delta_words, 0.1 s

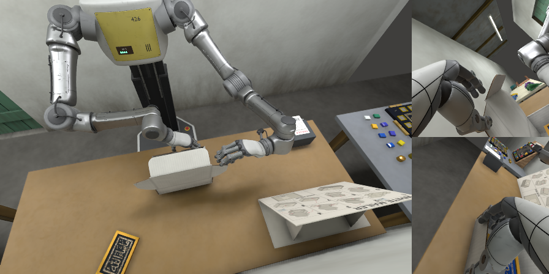R -99 812 467, 0 100 0, 100 0 5, 87, tips 10 -1 134, 25 103 135, 7 102 135, -11 104 131. L 65 650 329, -78 55 -30, 53 84 15, 44, tips 14 -21 134, 25 -81 136, 7 -82 135, -12 -83 131. Base. Camera 877, 0 83 55, 100 0 0

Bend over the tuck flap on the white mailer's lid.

R right 0 close 1t500500500i500500500m500500500r500500500 L right 20 down 12 near 12 tipaway 4 ccw 7 tipright 3 open 5t499504500i500498500m500499500r500499500 B500500500
